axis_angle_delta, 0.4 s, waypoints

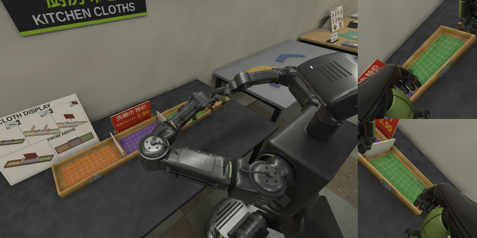R 488 -101 153, -1 0 -100, 98 19 -1, 46, tips 15 16 124, 21 77 126, 4 77 126, -13 78 121, -27 80 109. L 489 98 153, 0 0 -100, -98 20 0, 46, tips 15 -16 124, 21 -77 125, 4 -77 125, -12 -78 121, -27 -80 109. Base. Camera -18 543 764, 60 -44 -66, -61 -80 -2

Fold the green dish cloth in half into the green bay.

done
